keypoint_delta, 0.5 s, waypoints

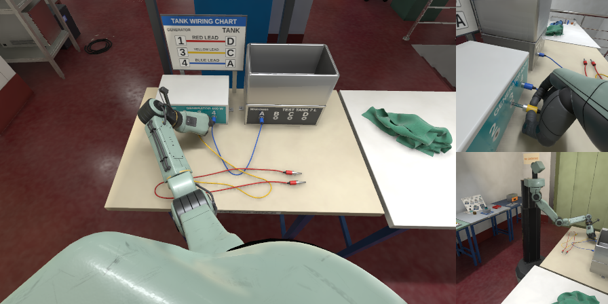R -116 702 632, -1 88 48, 100 4 -5, 3, tips 23 38 128, 25 66 131, 8 54 76, -14 52 68. Base. Head 39 55. Camera 741, 0 81 58, 100 0 0

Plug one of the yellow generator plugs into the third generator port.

R501500511504500499495499500t502511496i502488494m500500500r500500499 B500500500
